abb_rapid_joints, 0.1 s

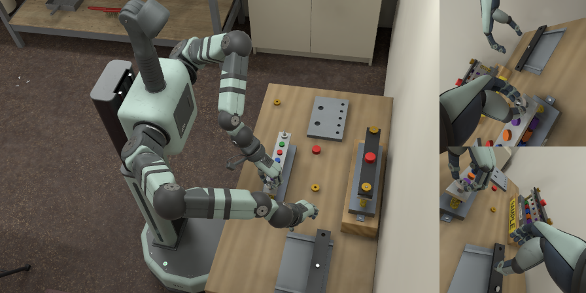R joints 126 46 41 87 29 -35 -94, 557 -245 156, -1 0 -100, 50 87 0, 58, tips 13 4 105, 17 74 105, 3 75 106, -10 75 102. L joints 129 -14 62 103 53 7 13, 436 -118 132, -1 0 -100, -97 26 1, 18, tips 13 -22 104, 20 -52 105, 6 -53 105, -8 -35 50. Torso joints 747. Base. Camera 685 -955 1461, -27 56 -78, 95 28 -13
T_ROB_R: MoveAbsJ [125.8,46.1,41.1,86.7,28.5,-35.0,-93.8], vmax, fine, tool0;
T_ROB_R: g_MoveTo 58.4;
T_ROB_R: Set_thumb [12.7,3.7,104.6];
T_ROB_R: Set_index [17.2,74.4,105.4];
T_ROB_R: Set_middle [3.0,74.9,105.7];
T_ROB_R: Set_ring [-10.4,75.0,102.3];
T_ROB_L: MoveAbsJ [129.4,-14.3,61.9,102.7,52.6,6.5,13.0], vmax, fine, tool0;
T_ROB_L: g_MoveTo 18.0;
T_ROB_L: Set_thumb [12.6,-22.1,104.2];
T_ROB_L: Set_index [20.0,-52.5,104.9];
T_ROB_L: Set_middle [5.7,-52.9,105.3];
T_ROB_L: Set_ring [-8.2,-34.6,49.9];
Set_torso [747.5];
Set_base [0.0,0.0,0.0];

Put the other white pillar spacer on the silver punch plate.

T_ROB_R: MoveAbsJ [125.9,46.1,41.1,86.8,28.5,-35.0,-93.8], vmax, fine, tool0;
T_ROB_R: g_MoveTo 58.7;
T_ROB_R: Set_thumb [12.8,3.8,104.6];
T_ROB_R: Set_index [17.1,74.6,105.4];
T_ROB_R: Set_middle [3.0,75.1,105.7];
T_ROB_R: Set_ring [-10.3,75.2,102.3];
T_ROB_L: MoveAbsJ [128.3,-14.9,61.0,102.7,52.2,7.8,13.4], vmax, fine, tool0;
T_ROB_L: g_MoveTo 3.0;
T_ROB_L: Set_thumb [12.6,-28.1,103.2];
T_ROB_L: Set_index [20.0,-50.9,105.0];
T_ROB_L: Set_middle [5.5,-50.2,104.3];
T_ROB_L: Set_ring [-8.1,-34.6,49.8];
